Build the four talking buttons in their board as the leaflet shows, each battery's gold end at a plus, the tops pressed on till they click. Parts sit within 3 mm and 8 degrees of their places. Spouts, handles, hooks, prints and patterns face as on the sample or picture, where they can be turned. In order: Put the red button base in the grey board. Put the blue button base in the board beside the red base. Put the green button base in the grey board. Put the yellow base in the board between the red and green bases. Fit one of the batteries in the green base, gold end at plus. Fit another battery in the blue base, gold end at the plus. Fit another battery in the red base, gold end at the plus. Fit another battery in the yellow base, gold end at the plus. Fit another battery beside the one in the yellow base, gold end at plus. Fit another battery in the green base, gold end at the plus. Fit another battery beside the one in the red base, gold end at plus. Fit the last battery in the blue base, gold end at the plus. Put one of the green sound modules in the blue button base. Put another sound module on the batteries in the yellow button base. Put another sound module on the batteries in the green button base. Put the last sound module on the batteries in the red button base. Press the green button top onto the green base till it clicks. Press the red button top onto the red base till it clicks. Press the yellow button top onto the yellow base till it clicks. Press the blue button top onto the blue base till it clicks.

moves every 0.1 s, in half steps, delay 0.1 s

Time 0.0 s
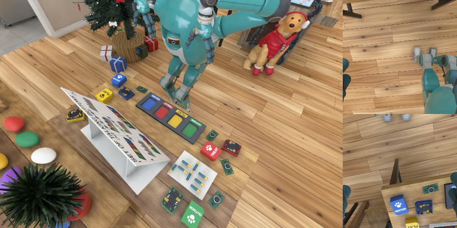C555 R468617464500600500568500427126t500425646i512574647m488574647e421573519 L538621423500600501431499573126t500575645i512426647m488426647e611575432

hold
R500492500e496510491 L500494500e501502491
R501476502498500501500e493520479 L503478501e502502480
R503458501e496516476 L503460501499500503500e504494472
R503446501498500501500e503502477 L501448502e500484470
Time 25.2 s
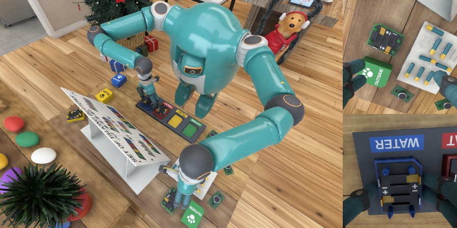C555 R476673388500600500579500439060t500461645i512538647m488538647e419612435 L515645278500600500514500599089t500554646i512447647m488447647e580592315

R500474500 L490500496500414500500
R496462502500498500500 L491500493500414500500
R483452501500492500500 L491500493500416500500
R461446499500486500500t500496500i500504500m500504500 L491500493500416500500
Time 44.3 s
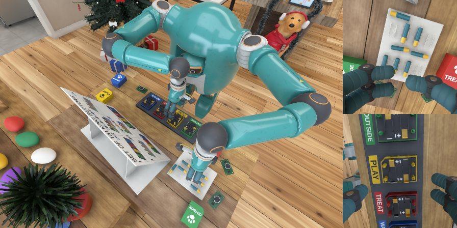C555 R511649360500600500438500421083t500449645i512549646m488549646e447597399 L527648294500600500543500590012t500515629i512486631m488486631e599591316

hold
hold
hold
B498503498
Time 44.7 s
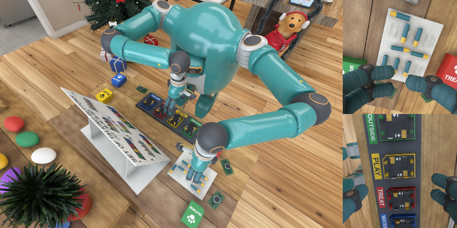C555 R510648361501600500438500421083t500449645i512549646m488549646e447597400 L527648294500600500543500590012t500515630i512486631m488486631e599592316

B496510494
B493517490
R506500498 B490524486
B488529483
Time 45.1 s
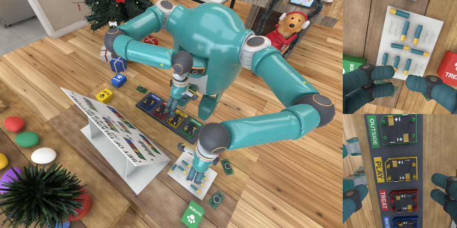C555 R515649360501600500436501423083t500449645i512549646m488549646e453597401 L529648293500600500545500589012t500515630i512486631m488486631e602592313

B487532481
B486533480
B486533480
B487532481
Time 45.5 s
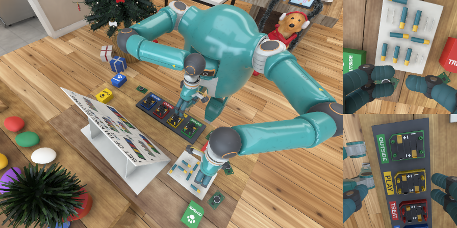C555 R525648358501600500432500427083t500449645i512549646m488549646e465597402 L536648290500600500551500586012t500515630i512486631m488486631e609592306

B488529483
B490525486
B492519489
B495512492
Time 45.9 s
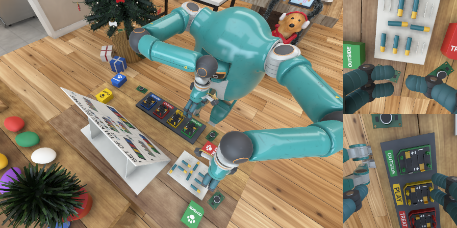C555 R534648356500600500428500430083t500449645i512549646m488549646e475597403 L541648287500600500555500584012t500515630i512486631m488486631e615592300

B498505497
hold
hold
hold
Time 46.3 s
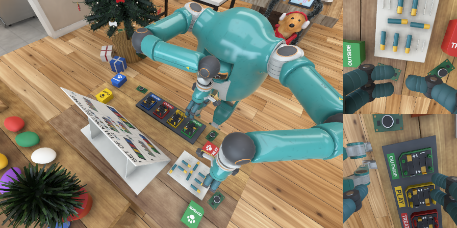C555 R533648356501600500428501430083t500449645i512549646m488549646e476597403 L541648287500600500555500584012t500515630i512486631m488486631e615592299

hold
R488500512t500505500i500496500m500496500 L499510513495506504500
R470500526t500514500i500488500m500488500 L496526526490510506500
R441500551i500488500m500488500 L495550530488512507500
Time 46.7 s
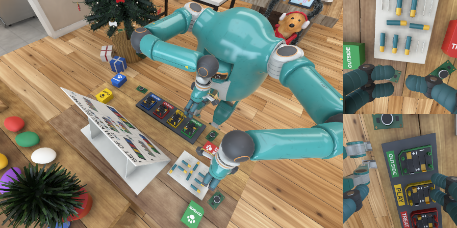C555 R529648359501600500428500430067t500458645i512542647m488542646e473597405 L540652291497600495559506581012t500515630i512486631m488486631e617592299

R416500570i500488500m500488500 L496568528490510508500
R405500579t500509500i500488500m500488500 L497580519494506507500
R406500581t500511500i500488500m500488500 L499578507
R408502580501500502500t500508500i500498500m500498500 L501558502
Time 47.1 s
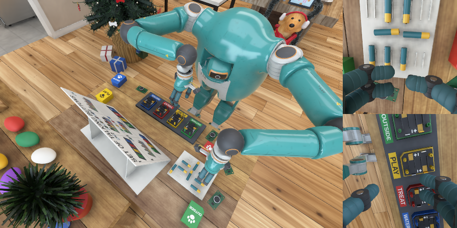C555 R512648375501600500428501430045t500468645i512530647m488530647e458598426 L540666294493599492562511578012t500515630i512486631m488486631e618599299

R408500580t500504499i500497499m500497499e453490620 L502534499
R408500580t500503500i500496500m500497500e461486629 L500514500
R406500581t500503500i500497500m500497500e473486633 L500506500
R406502581t500508498i500495499m500495499e488484631
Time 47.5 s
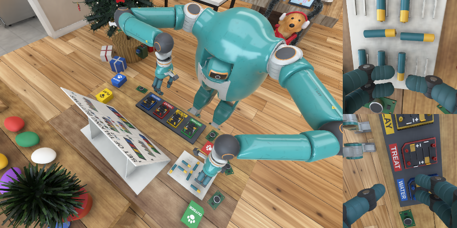C555 R489649395500600500428500430035t500474645i512526646m488526646e450596454 L540671294493599492562511578012t500515630i512486631m488486631e618601299

R408502580t500501500i500499500m500499500
R407500578t500505499i500495499m500496499
R407500578t500498501i500500501m500500501
R405500579
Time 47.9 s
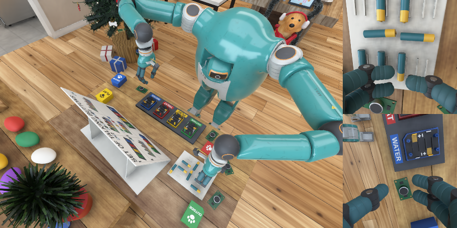C555 R471649410501600500428500430029t500477644i512523646m488523646e452591482 L540671294493599492562511578012t500515630i512486631m488486631e618601299

R407500578
R408500580
R411500577
R433500556
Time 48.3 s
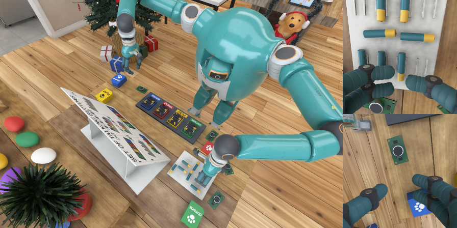C555 R452648428501600500428500431032t500475645i512524647m488525647e461584501 L540671294493599492562511578012t500515630i512486631m488486631e618601299

R458500535
R480500515
R495500504
hold
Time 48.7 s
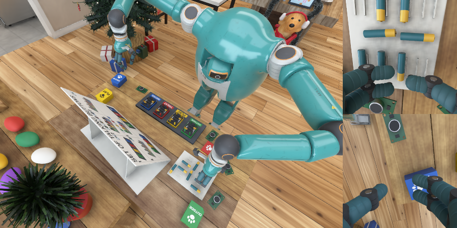C555 R446648433500600500428500430032t500475645i512524647m488525647e463582505 L540671294493599492562511578012t500515630i512486631m488486631e618601299

hold
L498508501
L496516502501498497500
L499522503
